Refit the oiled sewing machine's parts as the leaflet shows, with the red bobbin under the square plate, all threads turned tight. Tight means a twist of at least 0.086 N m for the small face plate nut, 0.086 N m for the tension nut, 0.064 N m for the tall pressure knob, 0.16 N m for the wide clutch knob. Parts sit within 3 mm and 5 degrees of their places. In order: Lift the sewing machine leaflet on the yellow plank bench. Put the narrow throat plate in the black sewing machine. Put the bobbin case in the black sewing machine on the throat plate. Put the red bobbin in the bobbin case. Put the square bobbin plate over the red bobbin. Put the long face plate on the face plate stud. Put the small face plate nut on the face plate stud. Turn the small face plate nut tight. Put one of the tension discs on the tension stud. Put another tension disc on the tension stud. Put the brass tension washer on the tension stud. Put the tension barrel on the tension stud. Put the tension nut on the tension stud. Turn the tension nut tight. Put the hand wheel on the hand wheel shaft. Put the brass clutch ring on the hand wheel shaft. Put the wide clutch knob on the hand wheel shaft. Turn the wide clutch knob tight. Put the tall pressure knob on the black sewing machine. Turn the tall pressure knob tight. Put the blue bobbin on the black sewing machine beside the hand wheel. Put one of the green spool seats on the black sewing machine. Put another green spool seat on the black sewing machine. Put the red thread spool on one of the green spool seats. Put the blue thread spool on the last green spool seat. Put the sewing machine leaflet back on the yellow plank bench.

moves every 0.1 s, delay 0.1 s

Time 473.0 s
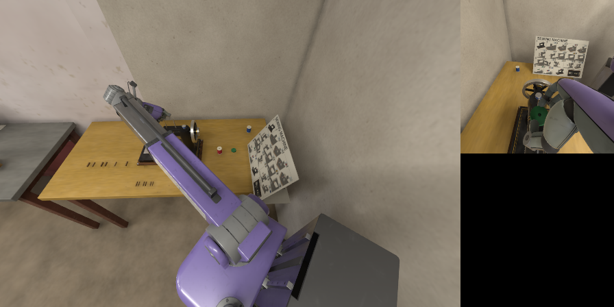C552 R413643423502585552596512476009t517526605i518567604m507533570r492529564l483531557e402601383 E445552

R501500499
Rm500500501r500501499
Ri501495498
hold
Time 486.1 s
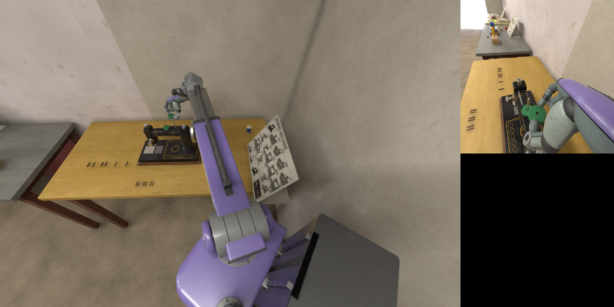C553 R425644421476588458423509563010t517526605i518568605m507533570r492529564l483531557e468602404 E445552

Ri500496499m500500501
R501503499500500499500
R501508498500500498500
R501511498500500498500
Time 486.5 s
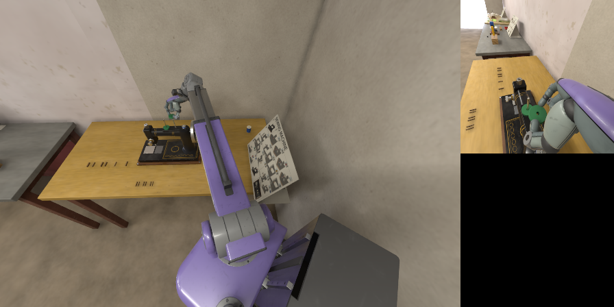C553 R425644421477588458423510563010t517526604i517570606m507533571r492529564l482531557e468602404 E445552

R500510499
R500506500501500499500
hold
R501500499
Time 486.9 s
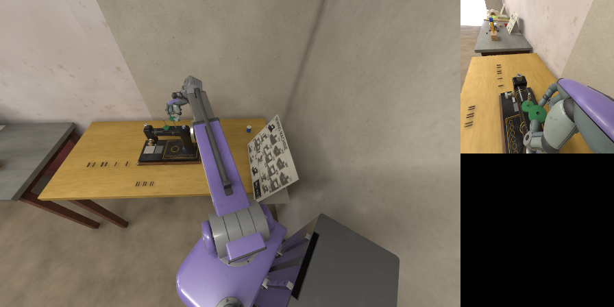C553 R425648421478588458423511563010t517526604i517570606m507533571r492529564l482531557e467605403 E445552

hold
hold
R500510500t500503499i501494498l501500501
R500521500
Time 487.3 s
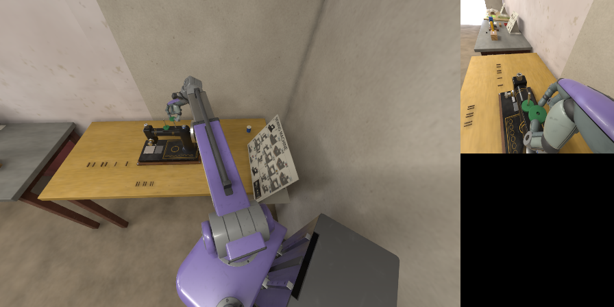C553 R425648421479588459423511563010t517526604i517570606m507533571r492529564l482531557e467605403 E445552

R500529500
R501531499
R501527499
R501519499
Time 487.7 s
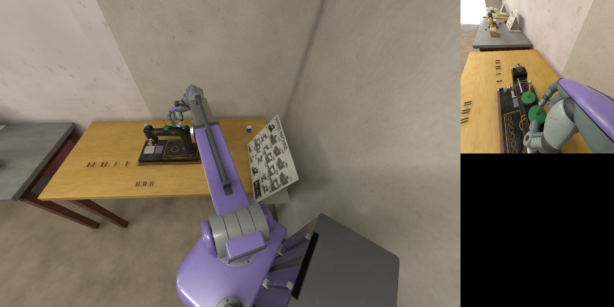C553 R425660421479588458423511563010t517526604i517569606m507533571r492529564l482531557e467614403 E445552

R500509499
hold
R501501499t500504498
Rt500505498i501494498
Rt500506497i501493497m500500499
Rt500503499i501496499r500500499
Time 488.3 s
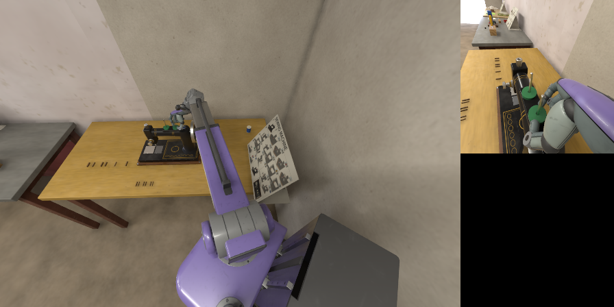C552 R425663421478588459423510563010t517526604i518569605m507533571r492529564l482531557e467618403 E445552

R500501499499501500500t499500500i500500501m500500501r500501500l500501500
Rt500499500i500501500m500500501r499500500l499500500
Rr500500499l500499500
Rt500498500i500502500r500499500l501500500
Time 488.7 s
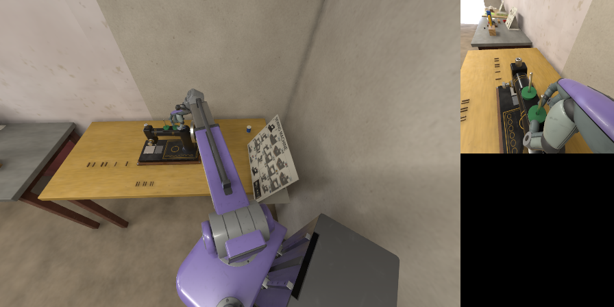C552 R425663421478588458423511563011t517525604i518569605m507533571r492529565l482531557e467618403 E445552

Ri499503501l501500500
Rt499496501i499506501
Rt499498501
R500498500i498506502
R500490500i498506502r500501499
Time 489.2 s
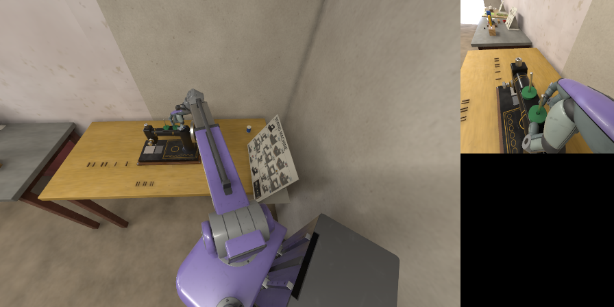C552 R425663421478588458423511563015t516521605i518571604m507533571r492528565l482531557e467618403 E445552

R500481500
R500474499i500501501m500500504r500500503l500500503
R500475499i500498500m500502508r500501505l500500504
R501483499m500502511r500501505l500501509
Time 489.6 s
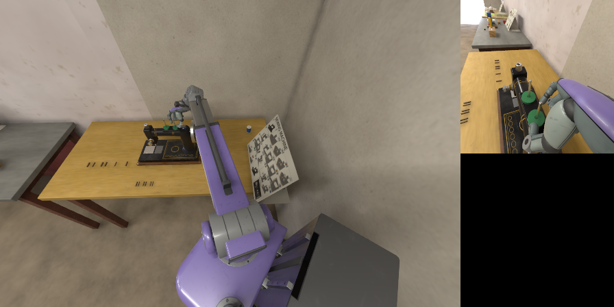C553 R425658421478588458423511563018t516521605i516577606m507533572r492529565l482531557e467613403 E445552

R501493500m500503510l501500507
Rm500502507r500501503l500501507
Rr499501503l500501506
Rr499501503
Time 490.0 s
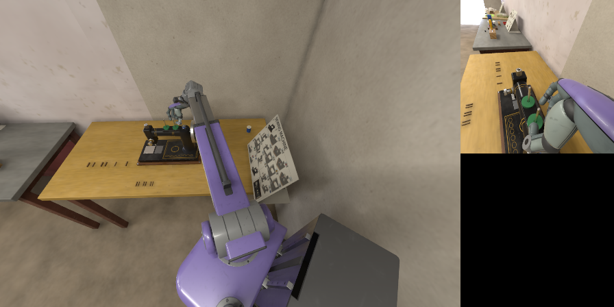C553 R425653421478588458423511563019t516521605i517575606m507535585r492530572l482531565e467610403 E445552

Rt501499501i500501502m500501502
Rt501495506i500507509m499506512l501501502
Rt502485513i502518513m498521527r500500501
Rt500476515i505524511m499550534r500500502
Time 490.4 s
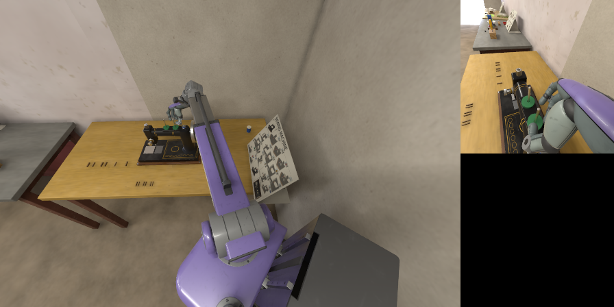C553 R425653421478588458423511563022t517520607i516577609m506537590r491531575l481532569e467610403 E445552

Rt496475509i506519504m501558523
Rt498484503i505510500m502544509r500500501
Rt499492500i503504499m501523500
hold
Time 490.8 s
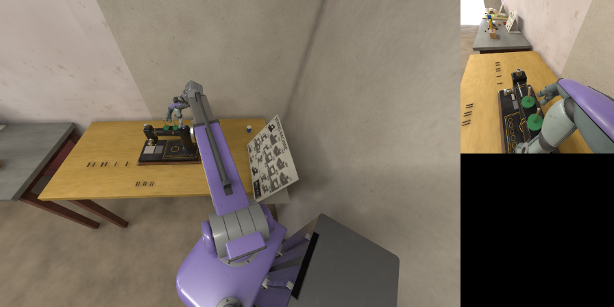C553 R425653421478588458423511563091t515493622i522602620m506596624r491531578l482532570e467610403 E445552

hold
R506495502502498498500t499505500i500497501m500496500
R514489506504496497500t500509500i500494502m500492500
R525484512507494495500t500511500i500491503m500490500
